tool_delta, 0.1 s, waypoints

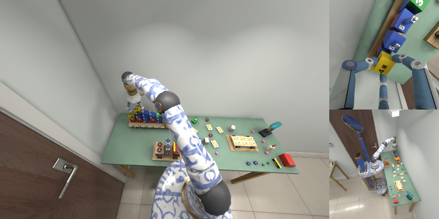R -198 596 527, 1 100 -3, -5 -3 -100, 40, tips 0 -24 144, 27 13 146, -27 13 146. Base. Camera 800, 0 75 66, 100 0 0

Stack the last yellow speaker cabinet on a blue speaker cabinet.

R500500508502499500498t500499500i501500500m500501500 B500501500
